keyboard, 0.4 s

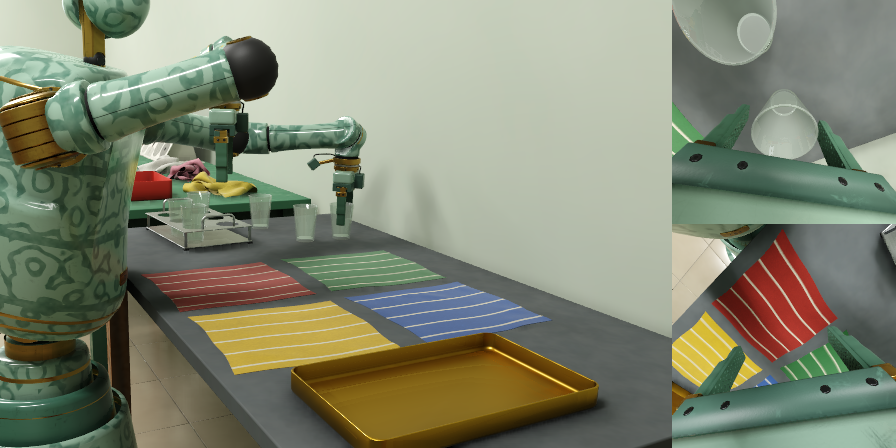R -210 182 1384, 0 100 0, -6 0 100, 110. L 30 344 1803, -1 100 1, 19 -1 98, 88. Base. Camera 400, 1 20 98, 100 -3 0

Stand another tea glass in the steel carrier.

L> f3 x3
